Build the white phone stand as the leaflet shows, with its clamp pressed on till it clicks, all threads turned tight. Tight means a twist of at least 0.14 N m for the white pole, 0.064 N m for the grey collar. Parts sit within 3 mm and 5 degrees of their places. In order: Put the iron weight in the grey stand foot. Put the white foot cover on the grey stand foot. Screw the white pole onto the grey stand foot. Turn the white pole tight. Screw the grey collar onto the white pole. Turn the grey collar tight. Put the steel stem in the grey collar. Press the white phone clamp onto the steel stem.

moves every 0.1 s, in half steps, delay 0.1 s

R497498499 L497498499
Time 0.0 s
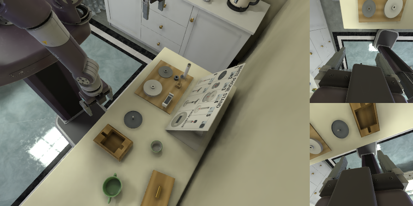C563 R455672332499600500431499428094e425552334 L508648449500600500430500428094e470535428

B499505500
B495516500
B491530500
B488540500
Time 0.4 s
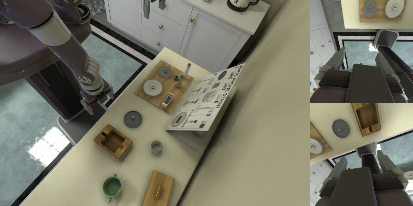C563 R458672336499600501431500428094e428552340 L510647453500600501430500428094e473535434

R503498512 B488541500
B490534501
B494520501
hold
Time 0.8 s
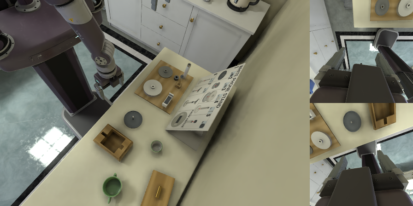C563 R466672353499600499431498428094e435552353 L519649470499600499431499428094e479535447

hold
hold
hold
hold
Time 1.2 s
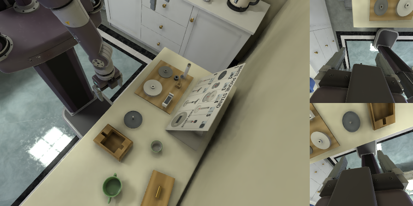C563 R465672350499600500431500428094e435552352 L517647467500600500431500428094e479535447

hold
hold
hold
hold
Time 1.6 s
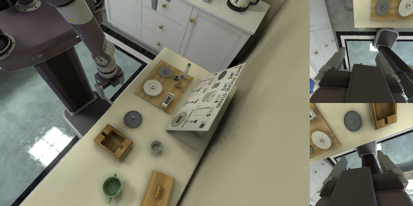C563 R465672351499600500431499428094e435552353 L517648468500600500431500428094e479535447

hold
R481492489500514500500 L502516489500498500486
R461484473500530500500 L510536475500496500500
R437474455500536500500 L514558455500494500500
